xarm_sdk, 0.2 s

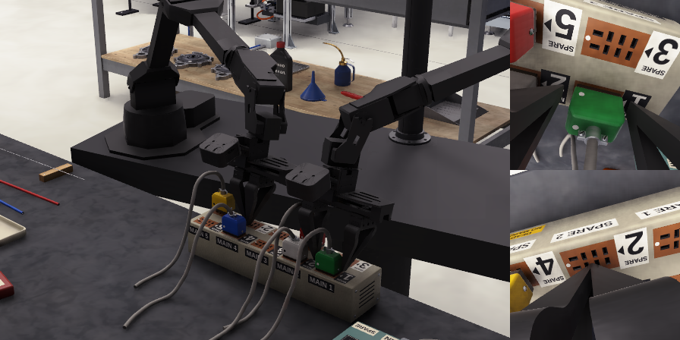R 387 -61 74, 20 -5 -98, 20 98 -1, 0. L 452 108 80, 24 -5 -97, 21 98 0, 47. Camera 1427 526 678, -80 -44 -40, -48 88 -1
right.set_servo_cartesian([387.1, -61.3, 73.7, -179.6, 11.7, 168.4])
right.set_gripper_position(0)
left.set_servo_cartesian([452.1, 108.3, 80.0, -180.0, 14.3, 168.1])
left.set_gripper_position(603)

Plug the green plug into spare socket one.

right.set_servo_cartesian([387.0, -61.4, 73.7, -179.7, 11.8, 168.4])
left.set_servo_cartesian([453.8, 108.3, 79.6, -179.9, 14.2, 168.3])
left.set_gripper_position(600)
